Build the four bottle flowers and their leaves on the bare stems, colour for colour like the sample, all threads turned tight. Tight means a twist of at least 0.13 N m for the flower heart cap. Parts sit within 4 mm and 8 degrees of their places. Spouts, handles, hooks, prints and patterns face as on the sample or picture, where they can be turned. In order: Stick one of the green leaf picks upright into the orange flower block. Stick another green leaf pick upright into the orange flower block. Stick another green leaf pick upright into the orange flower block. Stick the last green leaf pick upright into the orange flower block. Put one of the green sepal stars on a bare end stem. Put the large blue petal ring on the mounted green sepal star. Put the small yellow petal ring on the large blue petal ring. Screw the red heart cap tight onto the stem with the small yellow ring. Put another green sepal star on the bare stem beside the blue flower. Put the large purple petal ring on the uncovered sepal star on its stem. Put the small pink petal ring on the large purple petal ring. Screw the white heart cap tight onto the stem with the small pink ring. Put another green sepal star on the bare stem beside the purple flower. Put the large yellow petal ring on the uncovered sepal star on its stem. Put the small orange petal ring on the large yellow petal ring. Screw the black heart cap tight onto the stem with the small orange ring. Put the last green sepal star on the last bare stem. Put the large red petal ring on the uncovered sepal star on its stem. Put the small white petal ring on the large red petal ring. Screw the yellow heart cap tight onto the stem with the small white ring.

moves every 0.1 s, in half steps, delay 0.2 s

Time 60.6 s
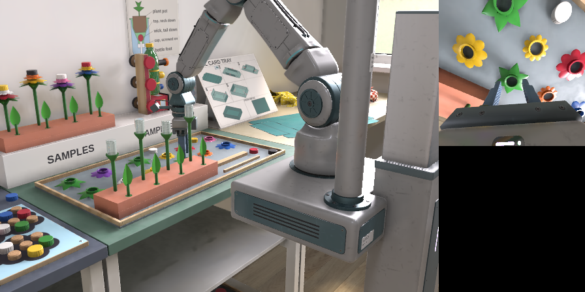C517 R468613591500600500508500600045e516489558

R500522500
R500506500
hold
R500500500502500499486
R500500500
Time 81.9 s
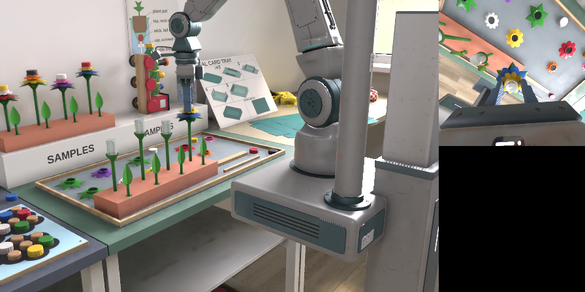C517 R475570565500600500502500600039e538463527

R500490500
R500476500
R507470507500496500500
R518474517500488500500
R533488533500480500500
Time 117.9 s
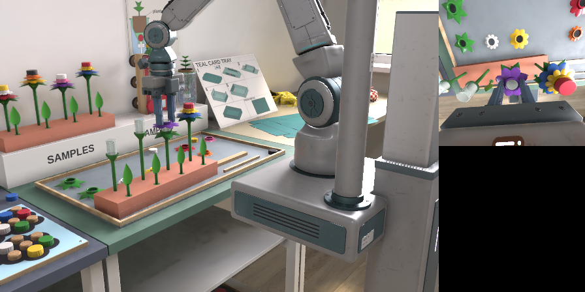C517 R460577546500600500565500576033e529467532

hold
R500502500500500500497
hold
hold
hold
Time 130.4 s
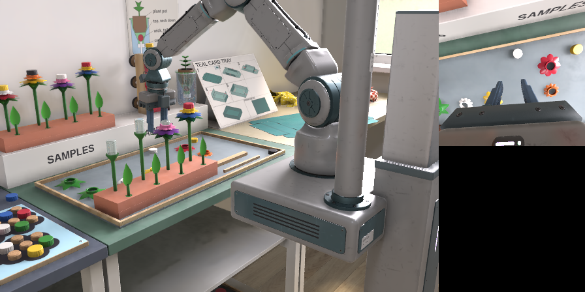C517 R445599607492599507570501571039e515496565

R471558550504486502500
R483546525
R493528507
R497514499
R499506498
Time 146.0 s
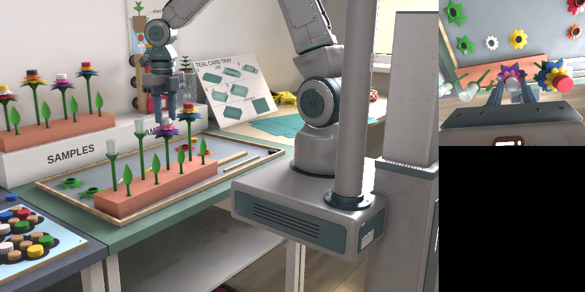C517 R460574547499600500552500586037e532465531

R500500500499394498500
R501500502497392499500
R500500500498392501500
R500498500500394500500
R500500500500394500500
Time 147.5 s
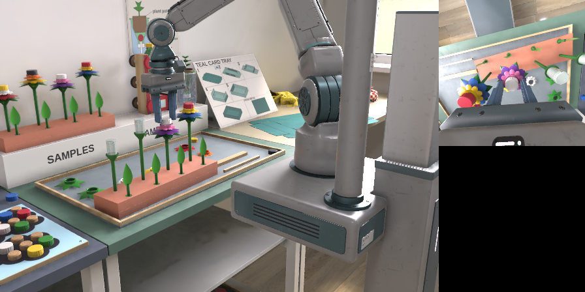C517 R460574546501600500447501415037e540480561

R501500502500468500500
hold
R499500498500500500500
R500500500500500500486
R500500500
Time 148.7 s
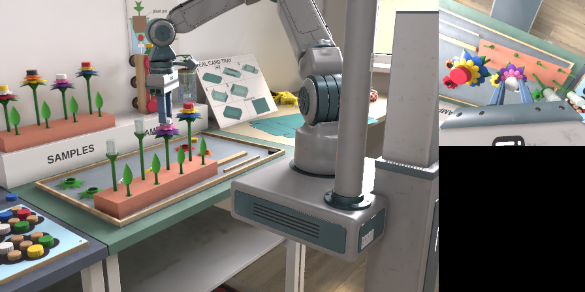C517 R460574546500600500474500403029e540483566

hold
R500500500500530500500
R500500500500562500500
R500500500500584500500
R500500500500596500500
R500500500502600499500
R500500500502600499500
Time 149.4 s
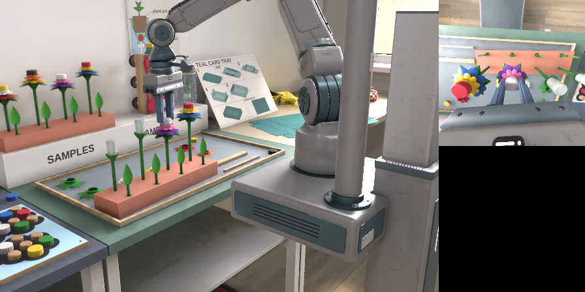C517 R460574547500600500431500427029e539477558

R500500500502600499500
R500500500502600499500e491480461
R500500500502600499500
R499500498502600499500
R499500498502602499500
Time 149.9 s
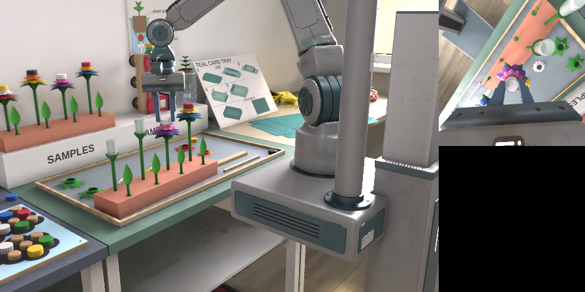C517 R460574547500600499401500514029e537471546

R499500498502602499500
R499500498500600500500
R499500498500600500500
R499500498502600499500
R499500498502600499500e492494481
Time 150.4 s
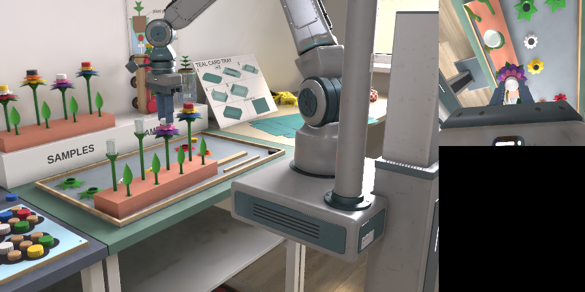C517 R460574547500600500454500589029e534467536

R499500498500600500500
R498500501501600502500
R498500501503600501500
R498500501502602499500
R500500500502602499500
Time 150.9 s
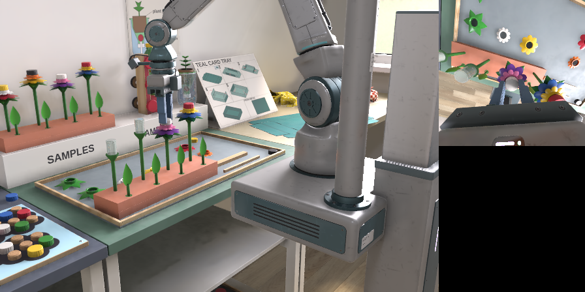C517 R460574546500600500546500589029e531465531

R500500500502600499500
R500500500502600499500
R500500500502600499500
R500500500502600499500
R500500500502602499500
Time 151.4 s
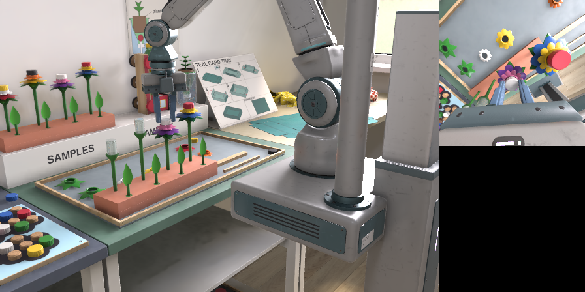C517 R460574546499600500599501514029e529464525

R500500500502602499500
R500500500501598497500
R500500500501586497500
R500500500500572500500
R500500500500552500500e500500500
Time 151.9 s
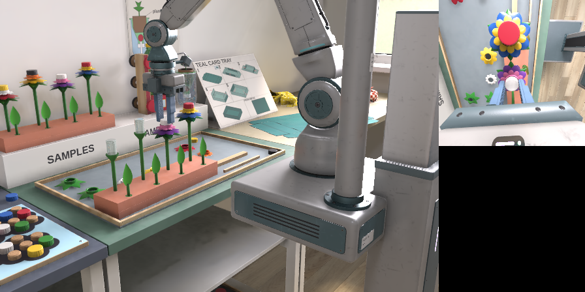C517 R460574546500600500570500429029e527464521

R500500500500532500500
R503500501500520500500
R502500499500512500500
hold
hold
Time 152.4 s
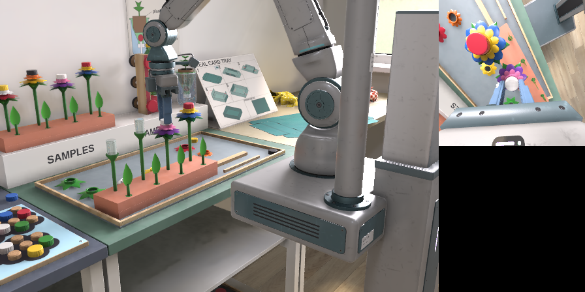C517 R460574546500600500541500409029e527464521

R502500499500504500516
hold
hold
hold
hold
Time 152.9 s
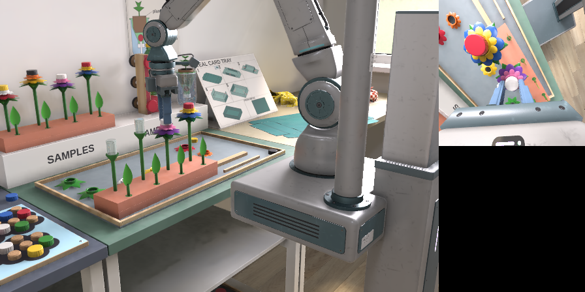C517 R460574546500600500539500408029e527464521

hold
R499498503
R497486502
R493474500500496500500
R473478496500486500500
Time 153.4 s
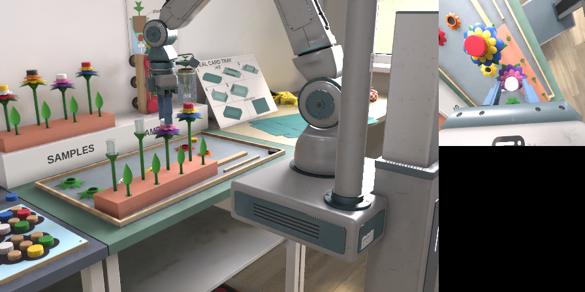C517 R460573547500600500538500408045e527464520

R455492493500474500500
R439510494500466500500
R432520494500462500500
R429528494500462500500
R428532492500462500500
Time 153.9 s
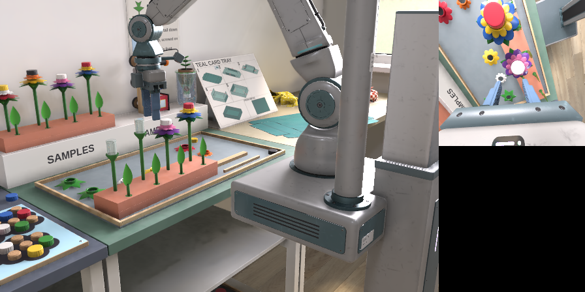C517 R447572545500600501560500420045e519468523

R429534494500462500500
R431534497498462501500
R433536496498462501500
R432536499501462502500
R432538499501462502500
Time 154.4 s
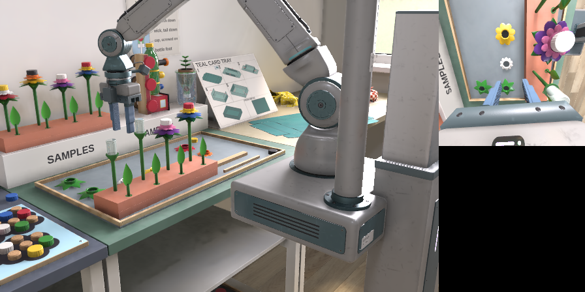C517 R428582544501600500585500447045e503480529

R435538499500462500500
R433540500498462501500
R433540500498462501500
R436542504501462502500
R438542507501462502500
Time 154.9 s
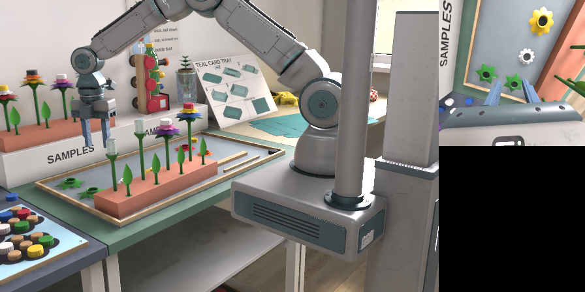C517 R410593543500600500598500481045e489497533

R439544509500462500500
R440546510498462501500
R448548515499464503500
R459546517501468502500
R474540512500480500500
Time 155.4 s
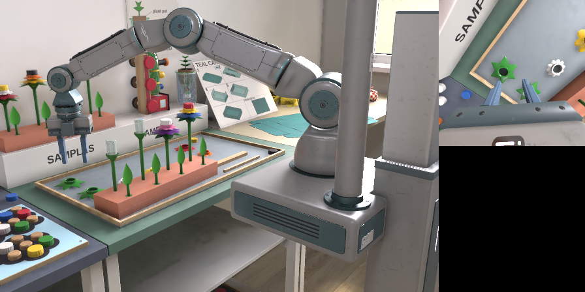C517 R393605546500600500599500517045e477519535

R486532504
R497518502
R498508501501500502500
R500504500
R500504500
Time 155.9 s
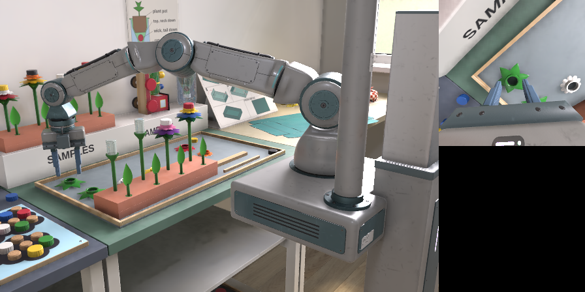C517 R390612548500600500597500525045e473529535

hold
hold
hold
R503518498
R504536495
R502528496
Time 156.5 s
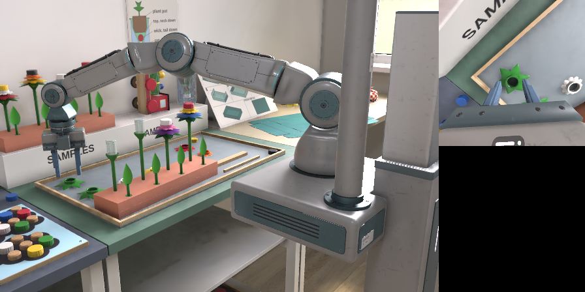C517 R390614547500600500597500525045e473529535

hold
hold
R500500500500500500486
hold
hold
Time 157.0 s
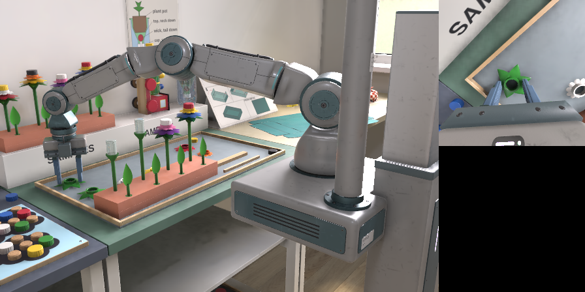C517 R390618547500600500597500525045e473531534

hold
R500498500
R502482499
R506462498500498500500e508474509
R518438491500492500500
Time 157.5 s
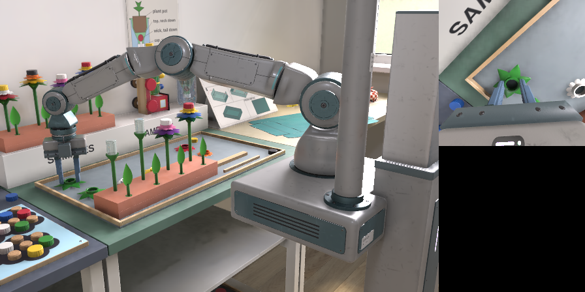C517 R390617547500600500597500525033e473530534

R532420484500486500500
R545408478500484500500
R552408478499482498500
R558412479499482498500
R562414481499482498500
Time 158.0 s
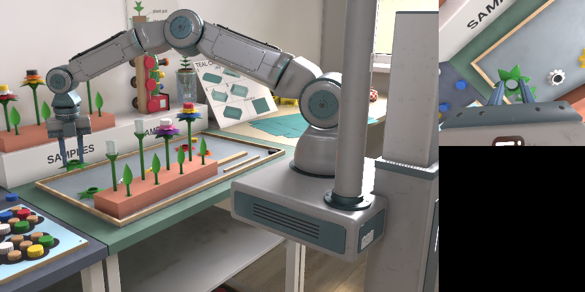C517 R398598543499600501593500535033e483508536

R567414482500482500500
R573418484500482500500
R577424483499482498500e574426500
R579430482499480498500
R583438482499480498500
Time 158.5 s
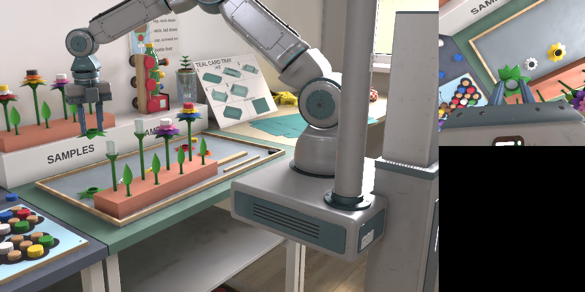C517 R416575538499600501586500551033e502484535

R589446475499482498500
R589466468499482498500
R585488466499484498500
R559508473499490498500
R529520486499494498500
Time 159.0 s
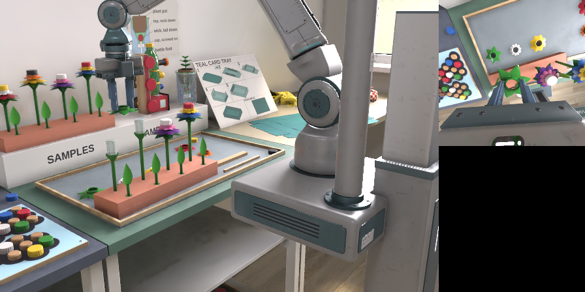C517 R440561531500600500575500566033e523468528

R508520495
R502514499
hold
R500504500
hold
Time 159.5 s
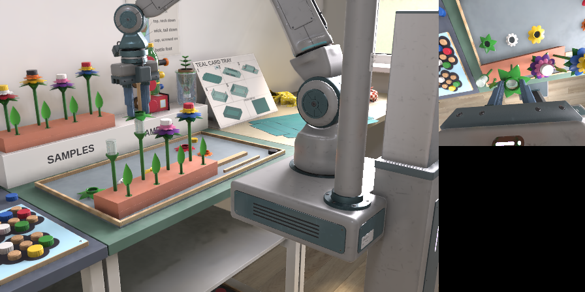C517 R446565528500600500573500569033e524467527

hold
hold
R500508500
R501518497
R501528497
R500536500
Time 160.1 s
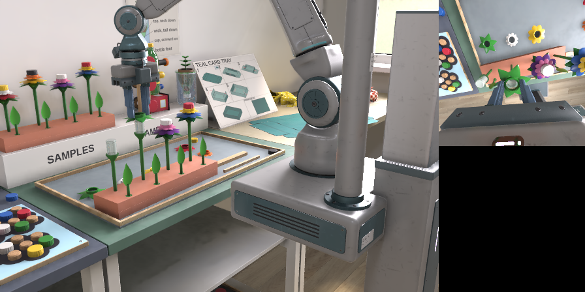C517 R446567528500600500573500569033e523467528

R500538500
R500534500
R500520500
hold
hold
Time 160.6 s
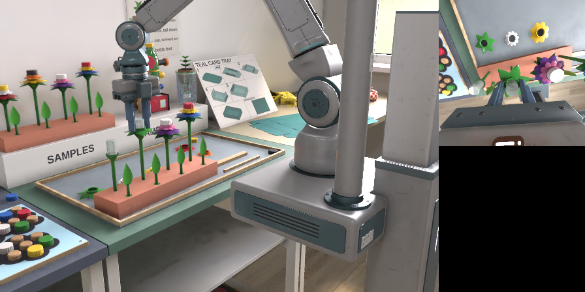C517 R446576528500600500573500569033e520470530

R501502502500500500512
hold
hold
hold
R500496500
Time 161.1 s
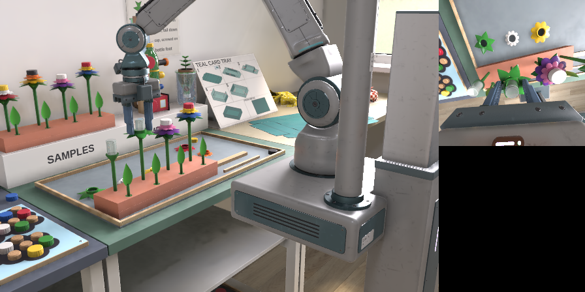C517 R446576528500600500573500569045e520470530

R500484500
R500470500
R498456504
R493452512499498498500
R482476535494498494500e492514529
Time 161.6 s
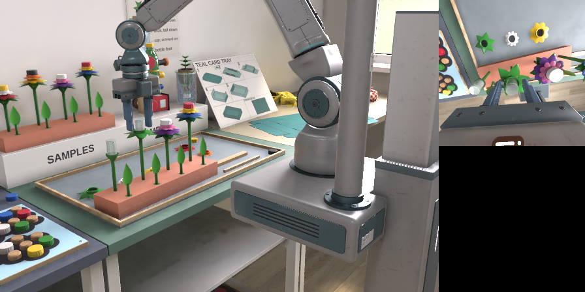C517 R446570528500600500573500569045e522468528

R475506557490498492500
R481534574488496489500
R495550577487496487500
R507560577487496487500
R513564575489496486500
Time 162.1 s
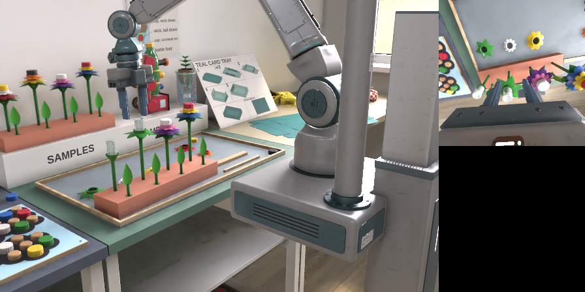C517 R442571541507599493571500571045e516477541

R516568568489494486500
R518572565487494487500
R519576559487496487500
R520578553487496487500e478572555
R516582542490496488500e477576549
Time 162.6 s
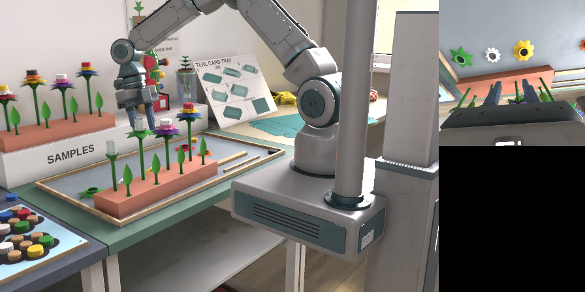C517 R445590561521596481568500574045e508493556

R512580530491496489500
R508562516493498493500
R502540506
R499522503
R500512500
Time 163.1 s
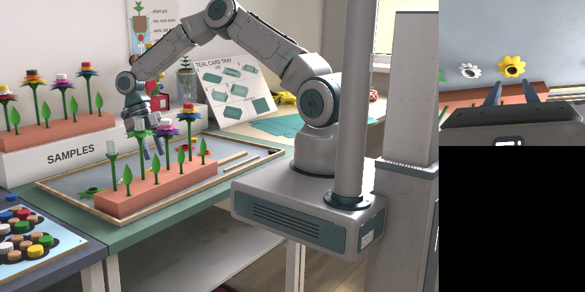C517 R449610569531591473565500576045e502510565

hold
R502502499
hold
hold
hold
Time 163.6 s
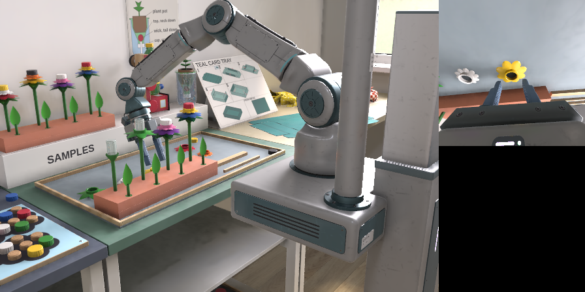C517 R449612569530591473565500576045e502510565

R500518500
R501536497
R501528497
hold
hold
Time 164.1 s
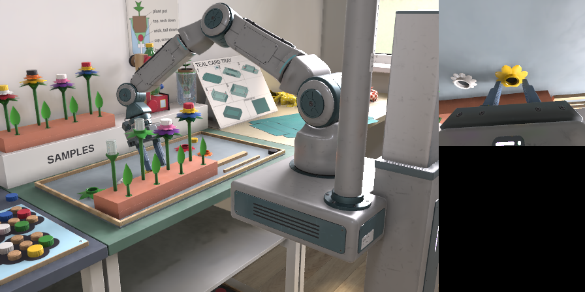C517 R449617569531591473566500576045e501513566

R500500500500500500486
hold
hold
hold
R500492500
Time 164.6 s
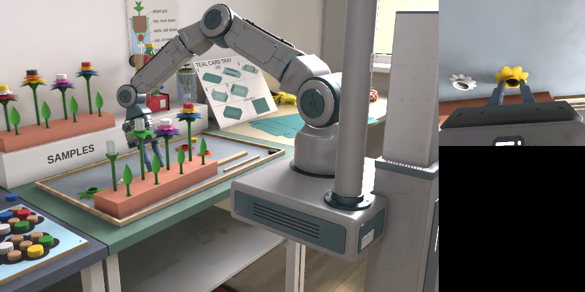C517 R449617569530591473566500576033e501513566

R500478500
R496454501500498500500
R488428503
R480410499500498500500
R478404488499496498500
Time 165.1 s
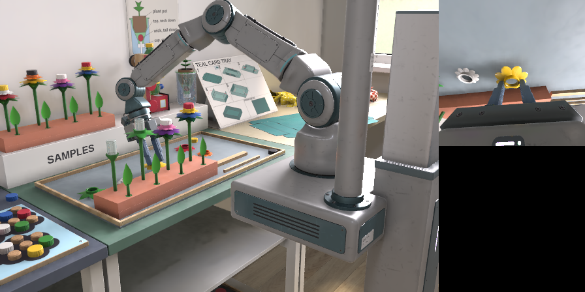C517 R448608570531591474565500576033e502508564

R479404475499496498500e504464476
R480408465500496500500e507462474
R484412453500496500500e505460468
R485416443e505460463
R489422436500496500500e505460463
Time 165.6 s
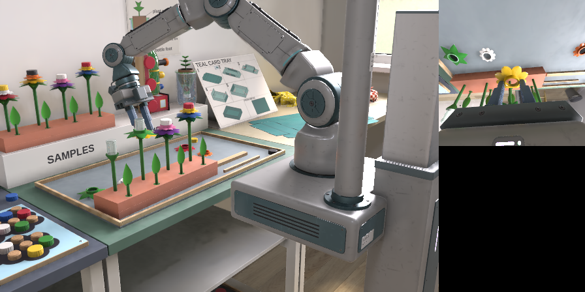C517 R442582562532591475562500578033e504497556

R493428431e507462462
R499436422499496498500e510460460
R505444416e513460461
R515460414500496500500e519460464
R529480417500496500500
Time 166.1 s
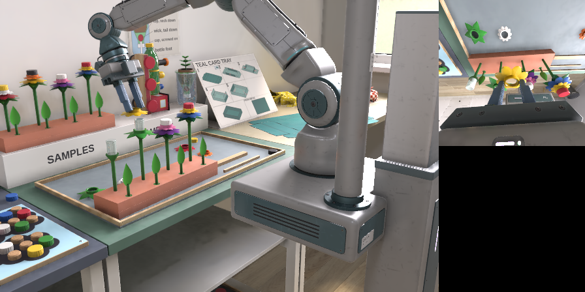C517 R441562539533591476559500581033e506486546

R531500434
R520516465
R510520486
R502516496500498500500
R500510500
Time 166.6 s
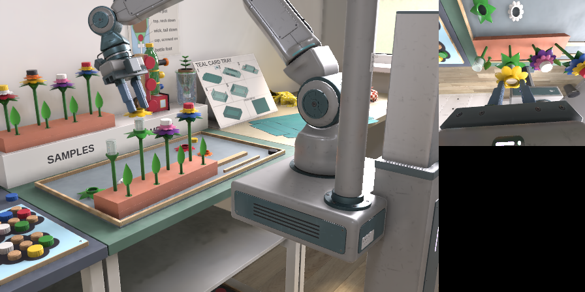C517 R447563527533591476558500581033e510480540

R500506500500500500500
hold
hold
hold
hold
R503508501
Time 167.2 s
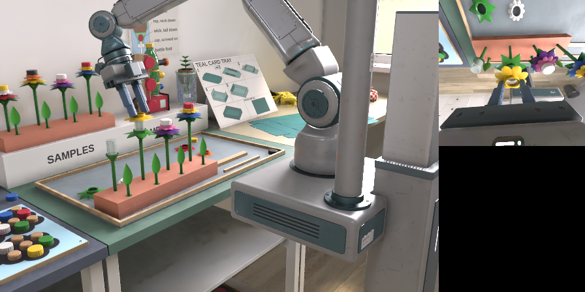C517 R447565527533591477558500582033e510480540

R503516501
R501522502
R500526500
R500528500
R500526500
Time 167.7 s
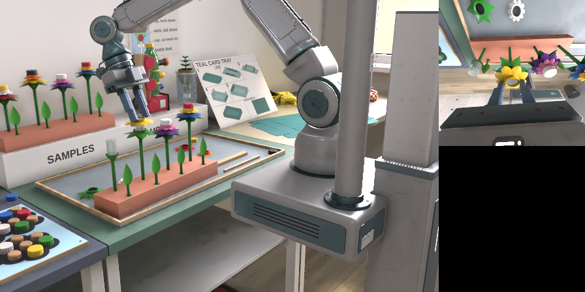C517 R447570527533591477558500582033e509481541

R502516499
hold
R500500500
hold
R500500500500500500512
